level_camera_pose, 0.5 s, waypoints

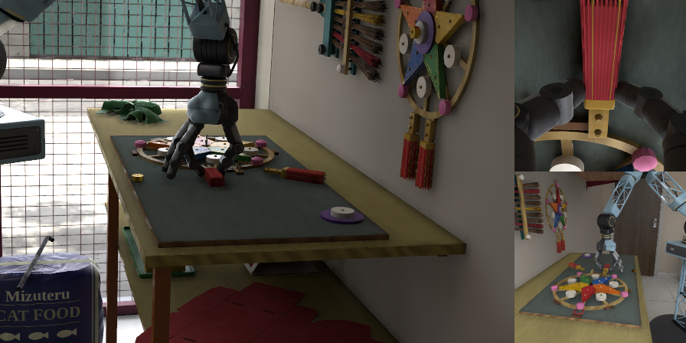R -81 479 1901, 0 100 -1, -97 0 -25, 23, tips 0 -25 175, 30 95 177, 0 22 177, -30 96 176. Base. Camera 517, 1 25 97, 100 -5 0
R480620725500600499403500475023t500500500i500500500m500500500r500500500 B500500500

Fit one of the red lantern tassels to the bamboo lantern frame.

R480620725500600500403500475032t500495500m500504500
